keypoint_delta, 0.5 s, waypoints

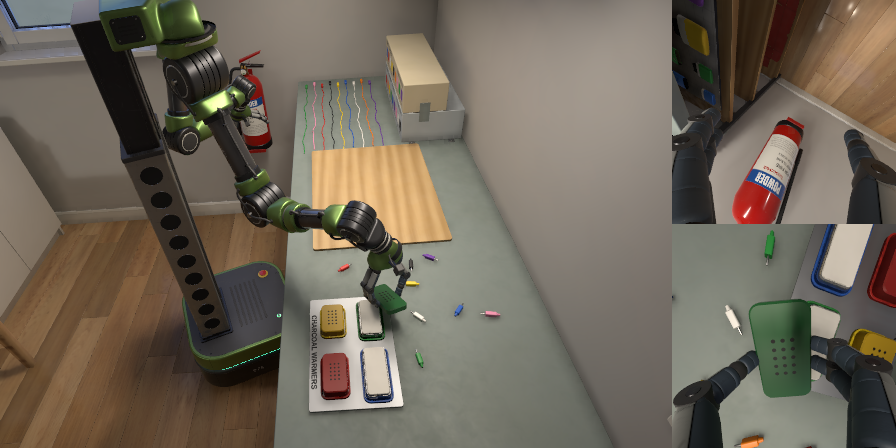R 80 876 702, 3 96 -29, -90 -11 -43, 50, tips 0 -34 144, 12 34 146, -12 33 146. L -429 947 1724, 18 88 45, -89 33 -30, 126, tips 0 75 145, 12 -74 147, -12 -74 147. Base. Camera 1813, -4 67 75, 100 6 0

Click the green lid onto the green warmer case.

R475512462486502542501518597t500533488i500471492m500471492 L500500500 B500500500
